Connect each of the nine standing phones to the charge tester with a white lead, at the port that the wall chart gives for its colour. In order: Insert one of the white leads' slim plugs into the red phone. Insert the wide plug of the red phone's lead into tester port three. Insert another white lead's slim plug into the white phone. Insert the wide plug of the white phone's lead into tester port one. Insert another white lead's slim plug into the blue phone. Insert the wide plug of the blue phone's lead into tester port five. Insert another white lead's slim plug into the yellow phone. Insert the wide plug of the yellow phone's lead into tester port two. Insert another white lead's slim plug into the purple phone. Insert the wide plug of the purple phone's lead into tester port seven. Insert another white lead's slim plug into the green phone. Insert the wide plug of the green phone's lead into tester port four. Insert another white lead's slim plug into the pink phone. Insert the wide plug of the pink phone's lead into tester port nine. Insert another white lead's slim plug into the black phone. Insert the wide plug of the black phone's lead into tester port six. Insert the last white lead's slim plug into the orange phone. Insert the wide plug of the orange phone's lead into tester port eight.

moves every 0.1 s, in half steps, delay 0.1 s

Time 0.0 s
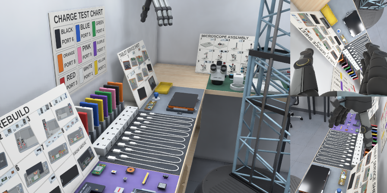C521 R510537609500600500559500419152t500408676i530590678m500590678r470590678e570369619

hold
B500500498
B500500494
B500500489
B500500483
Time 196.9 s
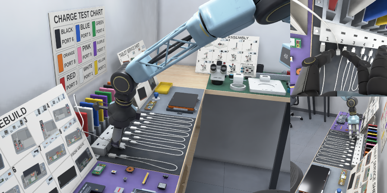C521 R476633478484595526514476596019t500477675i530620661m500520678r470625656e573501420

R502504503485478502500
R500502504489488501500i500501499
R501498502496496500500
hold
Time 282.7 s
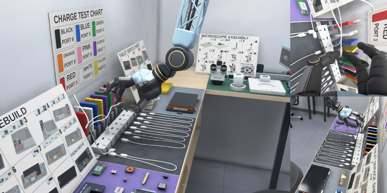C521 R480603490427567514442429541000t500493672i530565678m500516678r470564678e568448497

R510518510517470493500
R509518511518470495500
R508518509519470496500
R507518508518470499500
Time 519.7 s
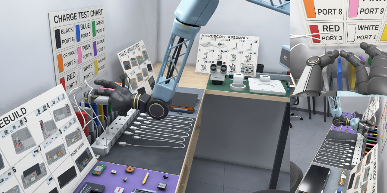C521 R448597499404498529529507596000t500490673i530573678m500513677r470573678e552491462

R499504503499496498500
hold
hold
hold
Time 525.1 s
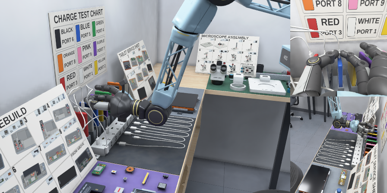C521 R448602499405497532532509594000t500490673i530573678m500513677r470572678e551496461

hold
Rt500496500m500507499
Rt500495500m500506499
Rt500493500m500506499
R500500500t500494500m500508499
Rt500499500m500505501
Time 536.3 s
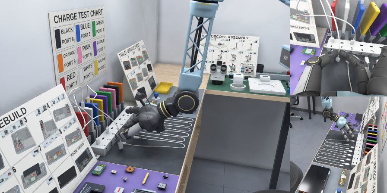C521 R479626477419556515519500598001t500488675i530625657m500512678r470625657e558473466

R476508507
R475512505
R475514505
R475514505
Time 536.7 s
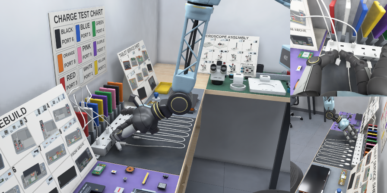C521 R474628478419556516519500598001t500488675i530625657m500512678r470625657e556476467

R478512506
R486508503
hold
hold
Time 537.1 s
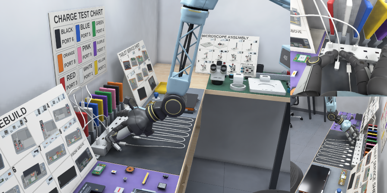C521 R470630479419556516519500598001t500488675i530625657m500512678r470625657e555479468

hold
hold
Rt500496500m500502500
Rt500492501m500506501
Rt500487500m500511500
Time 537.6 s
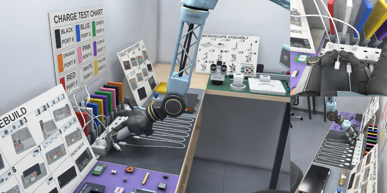C521 R470630479419556516519500598001t500487675i530625657m500512678r470625657e555479468

R504498500t500487500m500512500
R519492496t500492500m500508500
R533484493
R546484488500506500500m500501500e517480474
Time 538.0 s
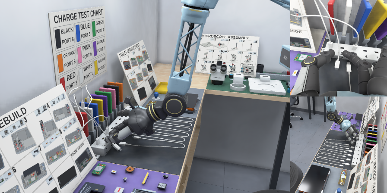C521 R471629479419556515519500598025t500475676i530625657m500523678r470625657e555478468

R553486484500510500500e522482462
R556488482500512500500
R551490485500512500500
R532494491
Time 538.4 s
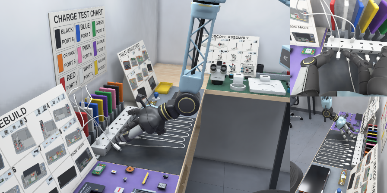C521 R482626475420556520524501597027t500474676i530625657m500524678r470625657e559474462

hold
hold
hold
hold
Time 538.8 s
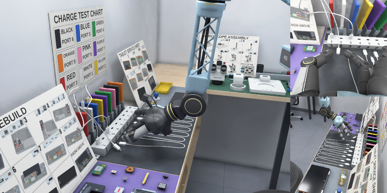C521 R486625474420556522527500596027t500474676i530625657m500524678r470625657e561473460

R490506503498502488500t500502500m500499500
R482514508494504473500m500498499
R477514508490504466500t500508497i500496503m500488496r500496504
R481512506490504466500t500502500i500501500m500498500r500500501
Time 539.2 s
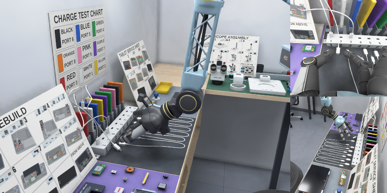C521 R485627475426563522529500596026t500475676i530625657m500524678r470625657e561471462

R480508505490502466500t500505499i500499501m500494499r500498501
R480510505490502466500t500509497i500495504m500488496r500496503
R481512506490504466500t500499501i500501499m500503501r500502498
R481512504490504466500r500503497
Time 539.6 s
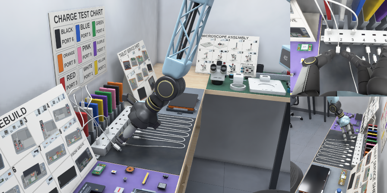C521 R481630476444581519531499595012t500480674i530623659m500515676r470620661e562467465

R479510500489502469500t500494502r500503497e521540403
R478508501490502471500r500505496e512552415
R481510506492502470500m500501501r500508493e501560437
R481512506493504467500e488562467
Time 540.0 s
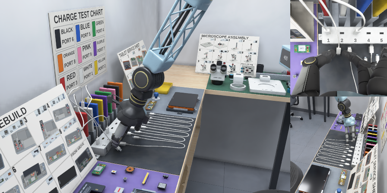C521 R477633477464592513533500594020t500478676i530624657m500521677r470617663e565474449

R487514505495502475500r500505496e484550488
R493516504e487530498
R498516501499500498500e494514501
R499512503
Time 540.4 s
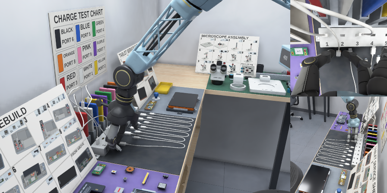C521 R474636477480597510534497594021t500477676i530624657m500521678r470625657e562484444

R498506501
R498502501
R500500500
hold
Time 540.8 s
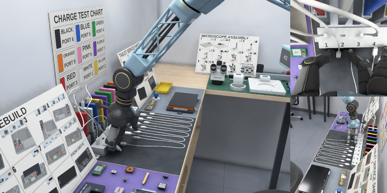C521 R474638478480598510534498594021t500477676i530624657m500521678r470625657e562486445

hold
R500496500t500502500m500497500
R498494501t500504500m500495500
Rm500495500
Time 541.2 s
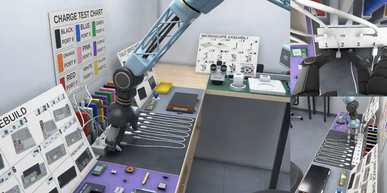C521 R474637478480598510534498594019t500477676i530624657m500520678r470625657e562486445

Rt500504500m500495500
Rt500501500m500498500
R500498500t500507497i500498502m500488495r500497503
Rt500514494i500494505m500477489r500493506
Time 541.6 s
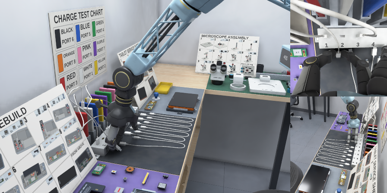C521 R473637478480598510534498594013t500480676i530624657m500517679r470625657e562485445

Rt500520491i500493506m500469484r500493506
Ri500492506r500492506
Ri500492506r500492506
Ri500492506r500492506
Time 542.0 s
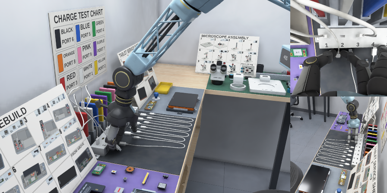C521 R473637478480598510534498594010t500482675i530617663m500515677r470617664e562485445

R500498500i500492505r500492505
R500494500i500492505r500492505
R500488500i500492505r500492505
R503480498i500492505r500492505
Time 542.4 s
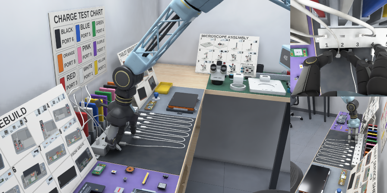C521 R473636478480597510534498594010t500482675i530608669m500515677r470607670e562485444

R506474499i500492505r500492504
R506480499i500491504r500495502
hold
Ri500495502r500496501
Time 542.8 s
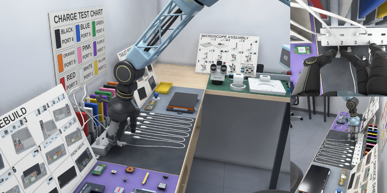C521 R474632477480597510534498594010t500482675i530598675m500515677r470598675e564481444

hold
hold
hold
hold
R513470511505500513500t500521491m500467483
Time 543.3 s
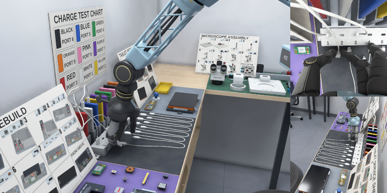C521 R474632477480598510534498594010t500482675i530595676m500515677r470594676e564481444

R524442523509498525500t500523490m500465481
R533436539511498531500t500523489m500465480
R531452551510498529500
R524470555508500523500m500464480
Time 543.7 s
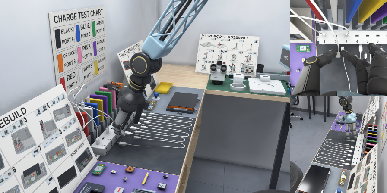C521 R479622483463592515533498594009t500482675i530595676m500515677r470594676e569468448

R520478548508500518500
R516486541507500517500e490466588
R514486545508500518500e491476581
R513488559509498525500e486486586
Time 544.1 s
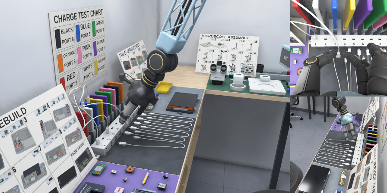C521 R483617494450584521533497594009t500482675i530595676m500515677r470594676e568455469

R509490569511498531500e481500584
R499496567510498534500e475518569
R489500557510498534500e470534549
R477504545512498534500e464548530
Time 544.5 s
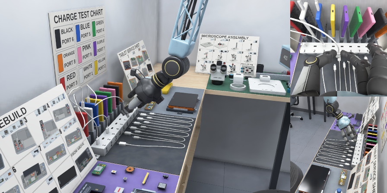C521 R483614508433569526533496594009t500482675i530595676m500515677r470595676e564455485

R465504536512498534500e460560511
R457506529512498534500
R456506520511498531500
R475506509506500519500
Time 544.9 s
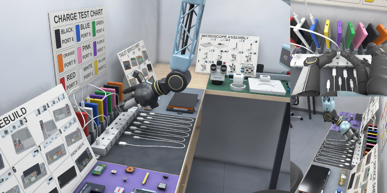C521 R475614515418549530532496595009t500482675i530595676m500515677r470595676e557466489

R492502502
hold
hold
hold
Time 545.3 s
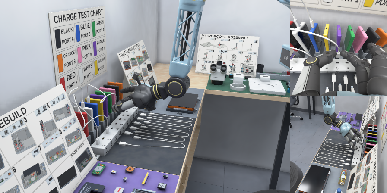C521 R473615516416544531533496594009t500482675i530595676m500515677r470595676e554471489

hold
Ri500510495r500509496
Ri500515492r500515492
Ri500515492r500515492
Ri500514491r500514491
